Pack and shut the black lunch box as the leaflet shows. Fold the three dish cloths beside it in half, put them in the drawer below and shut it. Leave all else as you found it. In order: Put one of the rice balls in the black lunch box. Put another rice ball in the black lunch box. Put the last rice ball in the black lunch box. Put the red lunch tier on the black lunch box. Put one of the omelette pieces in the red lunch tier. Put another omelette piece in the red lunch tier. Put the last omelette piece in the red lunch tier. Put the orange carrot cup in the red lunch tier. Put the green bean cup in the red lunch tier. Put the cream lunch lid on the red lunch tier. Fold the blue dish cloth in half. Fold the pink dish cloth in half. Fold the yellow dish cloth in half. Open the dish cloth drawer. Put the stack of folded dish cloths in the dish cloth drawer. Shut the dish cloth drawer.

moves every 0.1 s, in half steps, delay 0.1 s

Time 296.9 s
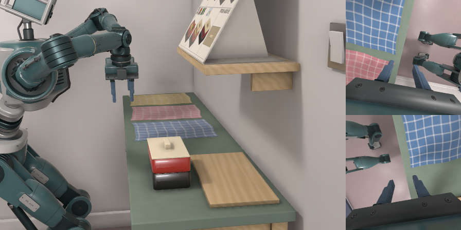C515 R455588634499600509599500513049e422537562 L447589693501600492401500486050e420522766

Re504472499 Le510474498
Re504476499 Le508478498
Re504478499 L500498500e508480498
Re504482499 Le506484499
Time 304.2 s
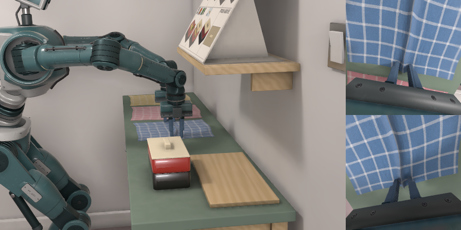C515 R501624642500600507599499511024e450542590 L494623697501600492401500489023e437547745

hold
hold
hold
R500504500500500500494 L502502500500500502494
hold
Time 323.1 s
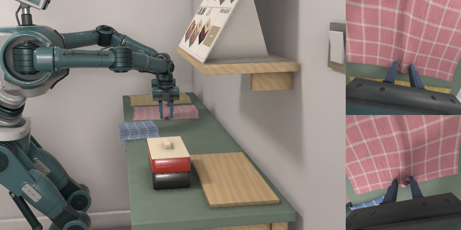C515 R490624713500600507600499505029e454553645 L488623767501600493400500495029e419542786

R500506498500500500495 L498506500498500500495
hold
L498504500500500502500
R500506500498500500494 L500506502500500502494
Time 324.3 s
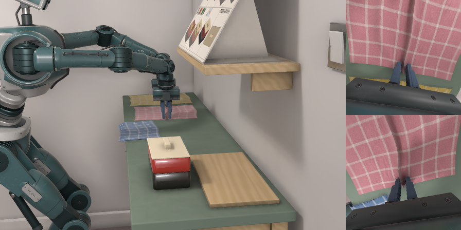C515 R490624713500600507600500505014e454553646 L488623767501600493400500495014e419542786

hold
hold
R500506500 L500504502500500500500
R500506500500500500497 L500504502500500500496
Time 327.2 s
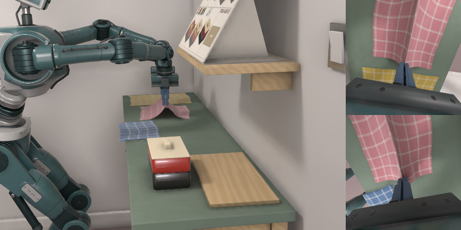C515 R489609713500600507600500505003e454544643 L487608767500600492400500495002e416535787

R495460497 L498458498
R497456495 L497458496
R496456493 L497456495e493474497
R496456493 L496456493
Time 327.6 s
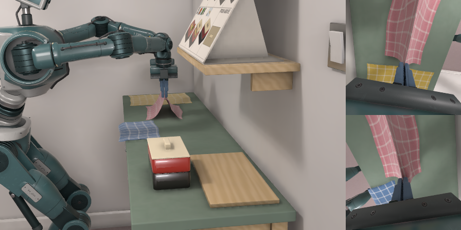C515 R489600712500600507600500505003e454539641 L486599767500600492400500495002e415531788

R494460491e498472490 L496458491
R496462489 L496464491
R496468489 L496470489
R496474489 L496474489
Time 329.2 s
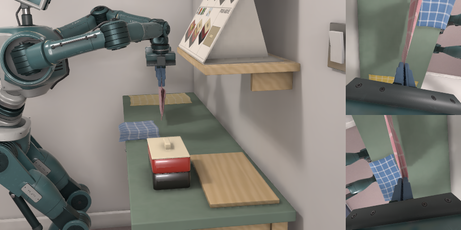C515 R487585683500600507600500508003e454529611 L483584737500600493400499492002e418519778

R502500442498498500500 L498500443500498498500
R503500444e486496454 L501502445
R503500444500498500500e484496452 L501500445500498500500
R503500444 L499500445
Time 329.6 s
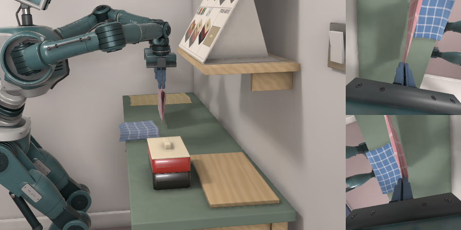C515 R487585671499600507600500509003e452530601 L483584725501600493400500491002e422519772

R503502444500498500500 L501500445500498500500
R505502444498498500500 L501502445
R505504444498498500500 L501504445500498500500
R505504444 L501504447e514496460
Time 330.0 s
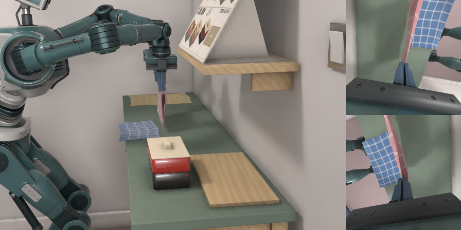C515 R488585659499600507599500511003e448530591 L483584713500600493401500490002e426518764

R504504448500498500500 L502504451e513496463
R503504454 L501502455500498500500e510498467
R503504465 L501502465
R503504473498498500500 L501504475
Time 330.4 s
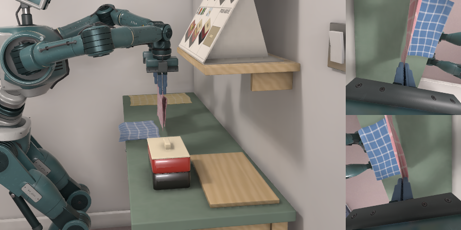C515 R489586648499600507599500512003e445532583 L483584702501600493401500488002e429518756

L501502487
R499500496
hold
hold
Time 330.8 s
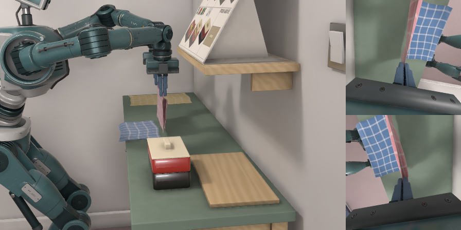C515 R489586645499600506599500512003e444532581 L483585699501600493401500488002e430518754

hold
hold
hold
hold
R494506499500500498500 L492506500500500498500
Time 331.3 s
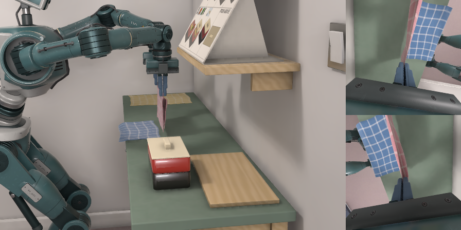C515 R489586645499600506599500512003e444532581 L483585699500600493401500488002e430518754

R485514499501500496500 L485514499499500496500
R479520496501500496500 L479520498501500494500
R476524495501500494500 L475522497501500494500
R474526495501500494500 L471524498501500494500
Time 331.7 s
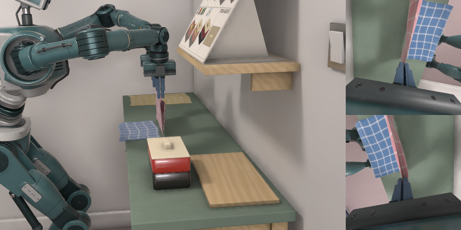C515 R487589644502600507599498512003e442533579 L481587698503600493401502488002e429518756

R473524495501500494500 L471524498501500494500
R473524495501500494500 L471524498501500494500
R473526495501500494500 L473524497501500494500
R473526495499500494500 L473526497501500494500
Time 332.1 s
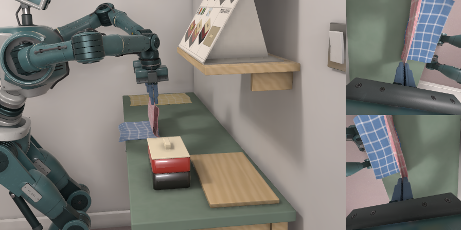C515 R481594644506599508599493512003e439535574 L475593698508599493401507488002e427516759

R473526495499500494500 L473526495501500494500
R474526495501500494500e487504484 L473524495501500494500
R473526495501500494500 L471524498501500494500e495488495
R473524497500500492500 L471524498501500494500
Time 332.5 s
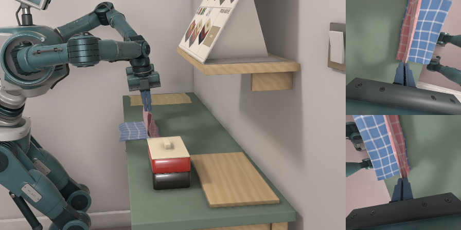C515 R475600643511599508599488512003e436537571 L469598697513599494401512488002e426515760

R473526497500500492500 L471526498503500493500
R474526495501500494500 L473526497
R474526495501500494500 L473526497501500496500
R473526495499500494500 L471526496501500494500
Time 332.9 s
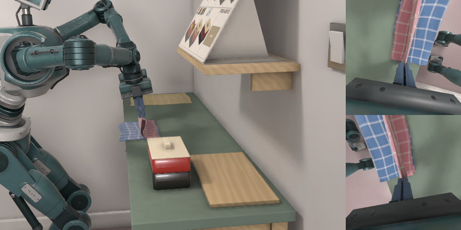C515 R469605642516598509598483512003e434539568 L463604696517598495402517488002e426513758

R473526495499500494500 L471524496500500492500
R473526495501500494500 L471524498501500494500
R473526495501500494500 L471526498501500494500
R473526495500500492500 L471526498501500494500
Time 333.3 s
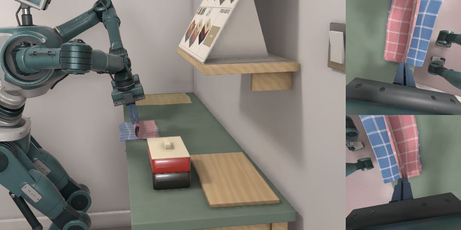C515 R463610641520597509597479512003e432542565 L457609695522597495403521488002e426512756

R473526495500500492500 L473524497501500494500
R473526495501500494500 L473524497501500494500e505496476
R474524495501500494500 L473526495501500494500
R476524495499500494500 L475524497503500493500
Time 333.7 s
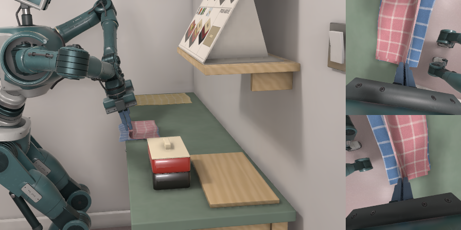C515 R457616641525596510596473512003e430545563 L451615695527596495404526489002e427512752

R479522496499500494500 L475520497
R483516497499500496500 L482516500501498496500
R487512497 L488512500
R493506497500500498500 L494506499
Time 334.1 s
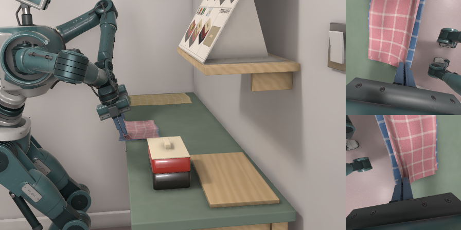C515 R453620640529595510595470512003e429547562 L447619694531595496405530488002e428513749

hold
hold
hold
hold
R500500500500500500540 L500500502500500500540
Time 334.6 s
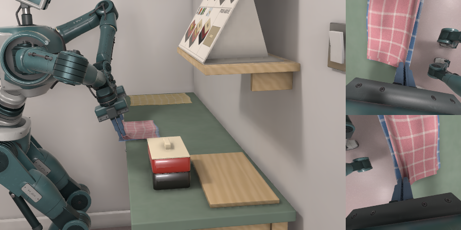C515 R452621640530595510594469512002e428548562 L446620694531595496406531488002e429514748

hold
hold
hold
hold
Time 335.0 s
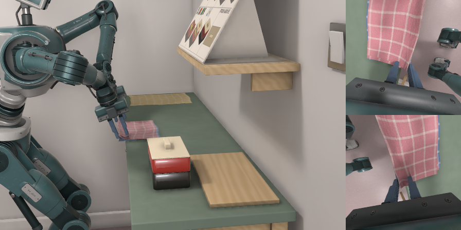C515 R452621640530595510594469512029e428548562 L446620694531595496406531488030e429514748

hold
hold
hold
hold
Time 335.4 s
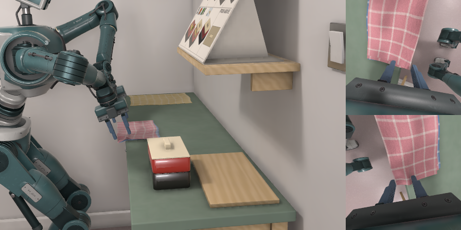C515 R452621640530595510594469512042e428548562 L446620694531595496406531488042e429514748

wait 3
R500494500 L498492498
R498486500 L496482499
R498476498 L498472500
R496468499 L498466500
R496466501 L498464500e481468506
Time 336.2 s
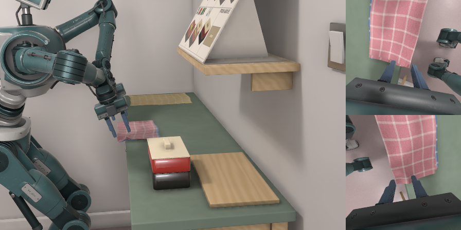C515 R451618640530595510594469512042e428547562 L445616694531595496406531488042e427512749

R500468502e497478496 L500466502500502500503
R503472504500502502500e503480504 L507472505500504502500
R504474509501504506505 L515478511499506506500
R514478520500506508500 L530480526500506508500
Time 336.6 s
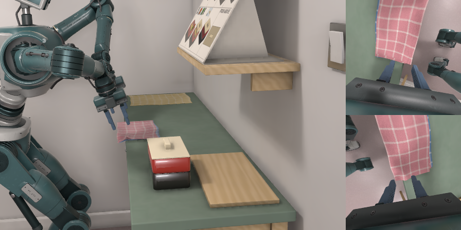C515 R451611640530595510595469511042e427543561 L445609694531595496405530490045e424506751

R525480534500508508503 L543484540500508510505
R535480550500510510500 L556484552500508510500
R541480559500508510504 L563486556500508510503
R546484564500508510500 L566488560500508508500
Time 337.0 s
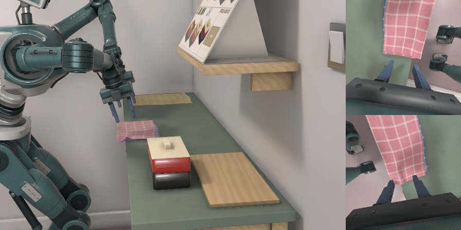C515 R456607647524597509597476506050e435540568 L454605702523597494403523495050e421507762

R544488564500508510500 L564492562500508508500
R539492561500510510500e542490567 L559496559500510508500
R536496556500510508500e536492564 L554500554502510508500
R534498554502510508500e531498559 L550500553502510508500
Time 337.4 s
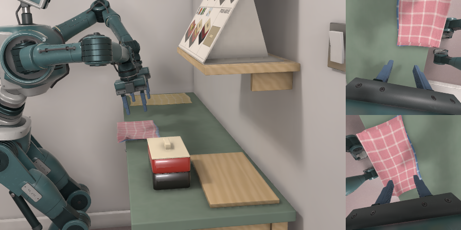C515 R465604660516598507599483500054e445538583 L467603715516598492401516500053e420514772

R530500555502510508500e526498558 L547500551502510508500
R528502555502510508500 L547502551501510506500
R528502555501510506500 L547502551501510506500
R528502555501510506500 L546502554502510508500
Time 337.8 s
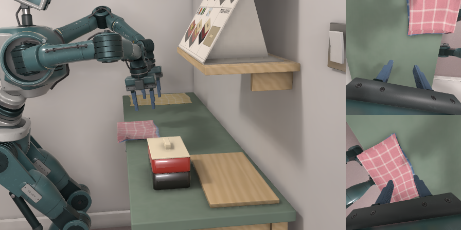C515 R472604672511599506599490492054e452537595 L477604726510599492401510508053e420521776

R528504555501510506500 L544506556502512508500
R526506558502510508500 L544506556501512506500
R526506558502510508500 L544506556501510506500
R524506554501508506500 L541506551501508506500
